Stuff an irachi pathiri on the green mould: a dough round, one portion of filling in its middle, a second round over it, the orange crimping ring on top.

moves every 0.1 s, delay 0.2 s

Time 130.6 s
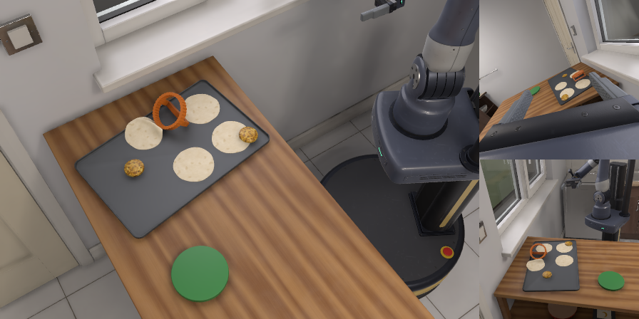C556 R562721516409507458460514590110e618656482

hold
R493503495501500499500
R483509487502499498462
R473514480503498497500
R465518474505498495500
R461520471506497494500
R461521470506497494500
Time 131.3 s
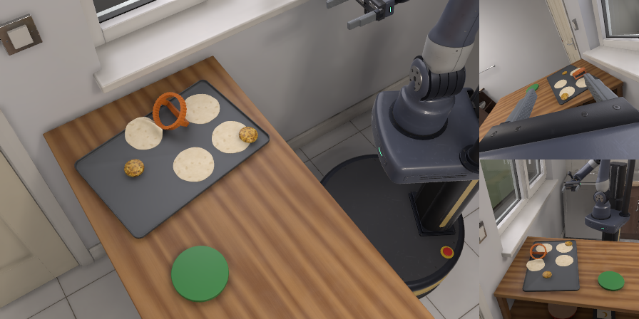C556 R553725509410511457458512590087e618656481

R461522470505498494500
R461522471505498494500
R461522472505497495500
R461522471506497495500
R462521471505497495500
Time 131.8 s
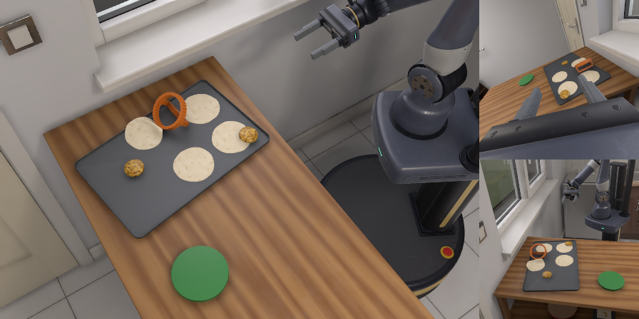C556 R531737493415525454454508589072e618656482

R461522470505497495500
R462522472505497495500
R462522471505497494500
R461522471505497495500
R462522472505497495500
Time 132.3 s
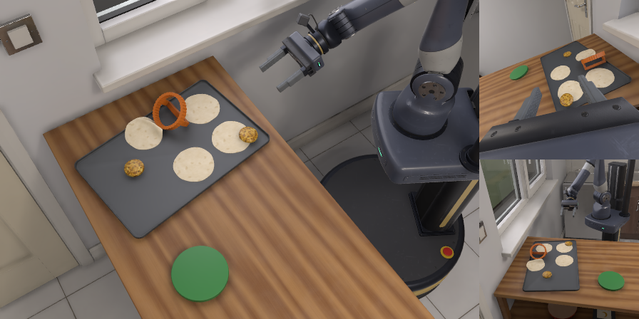C556 R509748477421537452450504586072e603658488

R462522472505497495500
R461523471505497495500
R461523471504497496500
R462523472504497496500
R463524473504497495500
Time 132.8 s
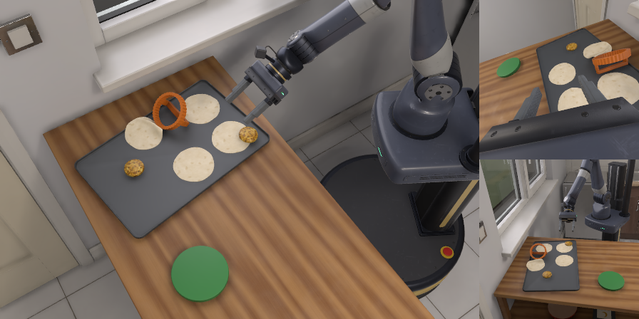C556 R488761461428549451445502583072e582664485

R466523475504497496500
R471521479503498498500
R479517485
R489510492
R496504497500500500500
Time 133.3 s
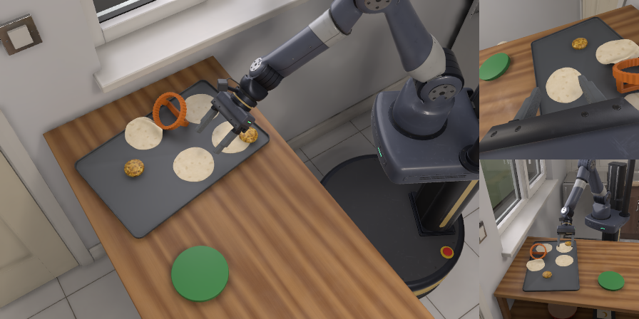C556 R470773447434557451441500580072e563675478

hold
hold
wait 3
R501498501
hold
hold
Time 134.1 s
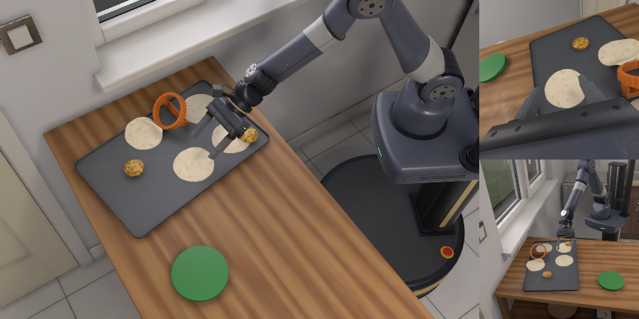C556 R467775446434557451441500581072e560678477

R500501500
R496507497
R490514493
R487518492
R488519492
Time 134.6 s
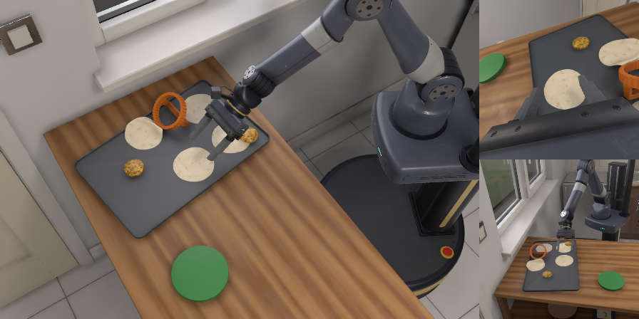C556 R466777445434557451441500580072e559679477

R491518494
R494515496
R497508498
hold
R501499501
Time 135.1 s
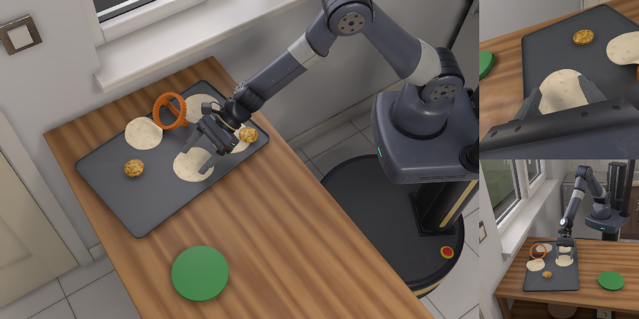C556 R460787441434557451441500580072e550687474

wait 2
R501501501
R501502501
R501503500
R501503500
R501503500
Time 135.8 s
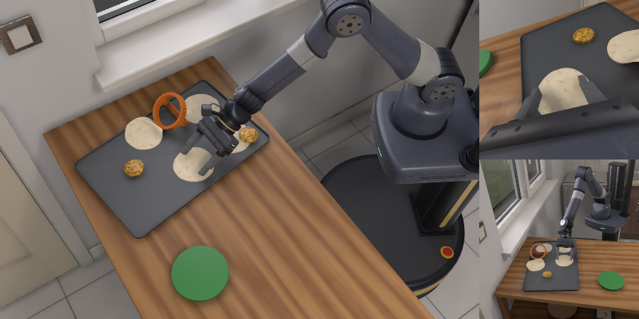C556 R460788441434557451441500581072e550688474

R501503501
R501499501
hold
hold
hold
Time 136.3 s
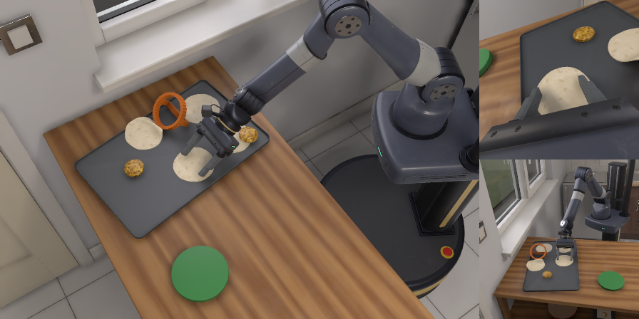C556 R460789441434557451441500581072e549689474

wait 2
R500501500
R500502500500500500460
R500503500500500500490
R500503500500500500490
R501503500501500499490
R501504500501500499490
R501503500501500500490
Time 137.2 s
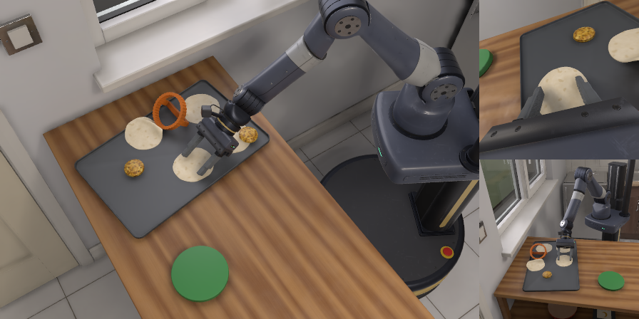C556 R460789441434557451441500580062e549689474

R501503501500500500490
R501503501500500499490
R501502501501500499490
R501502501501500500490
R501502501500500500490
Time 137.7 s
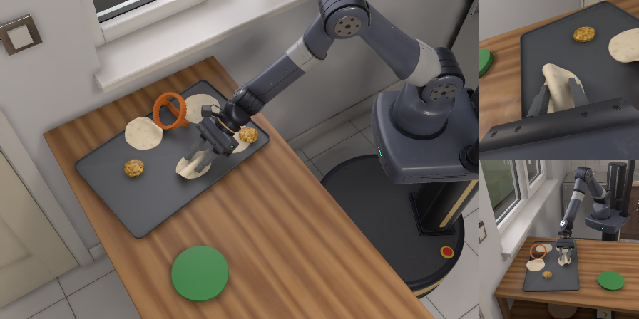C556 R460789441434557451440501580035e549689474

R501501501500501499490
R501501500501501499490
R501501500501500500492
R501498500500500500493
R501488501
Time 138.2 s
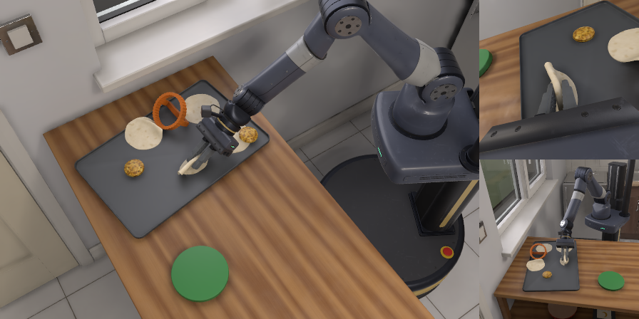C556 R460789441434557452441500581013e549689474

R500477501500500500495
R500474501
R501479501
R501487500
hold
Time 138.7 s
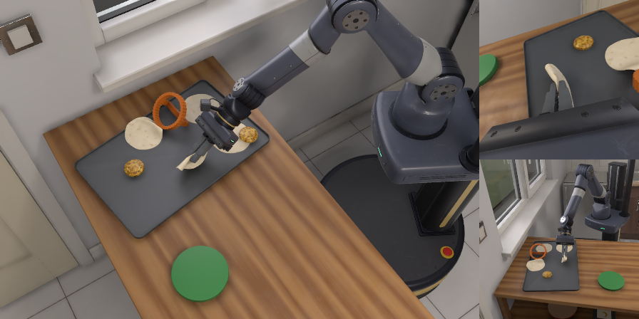C556 R460781441434557452441500581003e553684474

hold
hold
hold
R502494490500498500500
R503489477500496500500
R505489464501494500500
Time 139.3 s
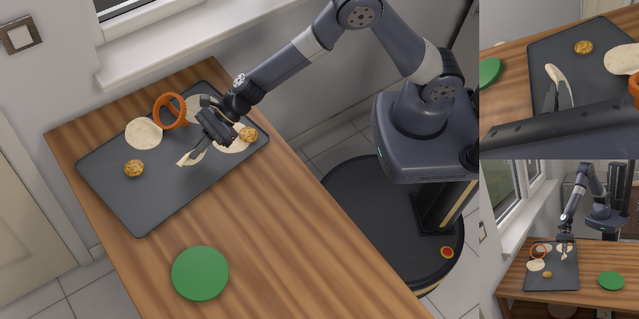C556 R460778441434557452441500581003e554683474

R506491455501493500500
R506493452500492500500
R507495450499491500500
R507496450500491500500
R507498451500492500500
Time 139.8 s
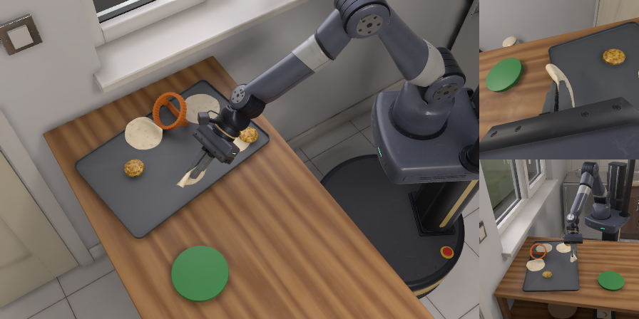C556 R462774420440558445432500574003e556682466

R507499451499492500500
R507499451499492500500
R507500451500492500500
R507502451500491501500
R506504454499492501500
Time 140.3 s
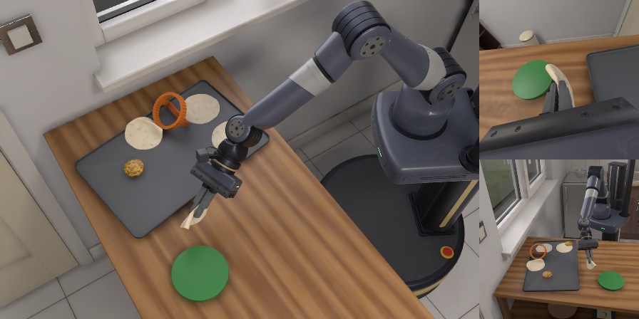C556 R465773393450558436422500562003e555687455

R506505457499493500500
R505507469499495500500
R504508480499497501500
R502505491
hold
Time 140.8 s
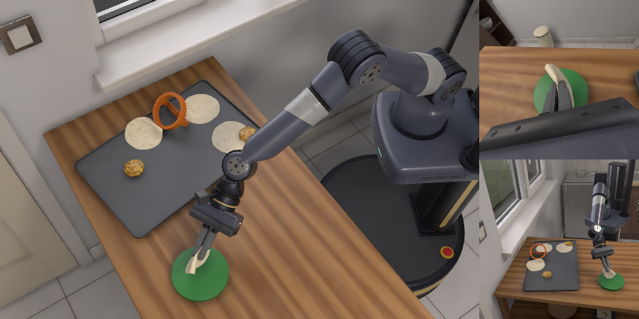C556 R468776368459558430414500551003e553696444

hold
hold
hold
R500504498
R500510496
R500513496
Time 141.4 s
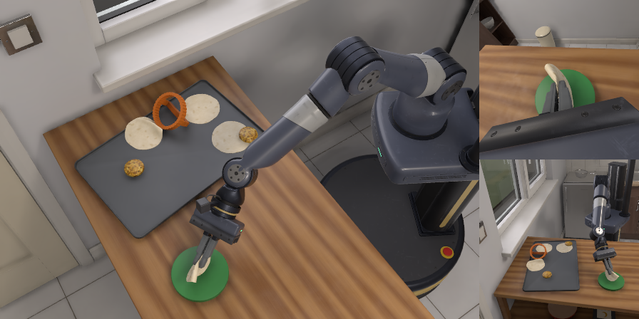C556 R469778366459557429414500550003e553697442

R500512499
R501507500
R501501501
hold
hold
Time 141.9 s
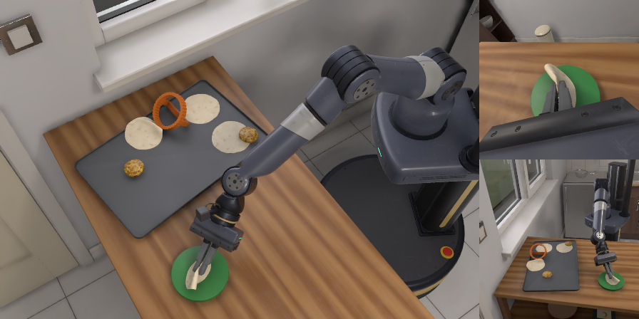C556 R468784364459557429414500550003e551702440

hold
R501500501
R501502501
R501503501
R501503501
R501503501
R501503501
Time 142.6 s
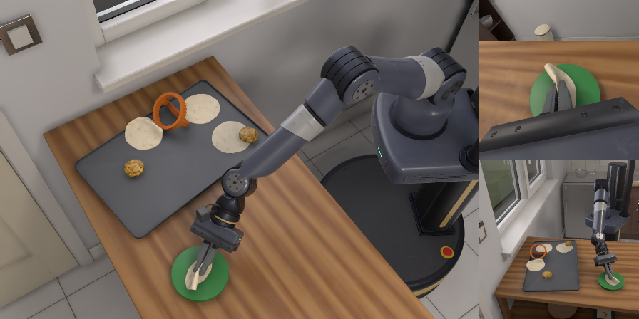C556 R468785364459557429414500550003e551702440

R501499501
hold
hold
hold
hold
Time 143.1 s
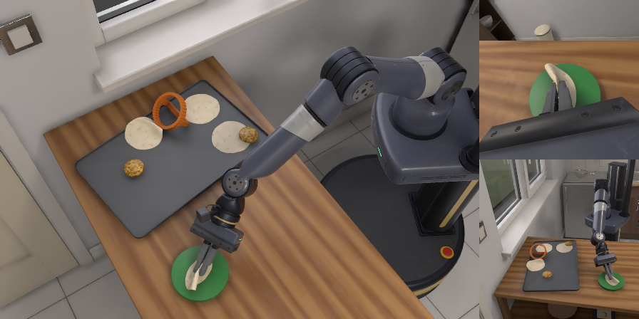C556 R468785364459557429414500550003e551702440

hold
R501500501
R501501502500500500540
R501501502500500500540
R501502501500500499540
R502502501500500499540
R502502501500500500540
R502502501501500500539
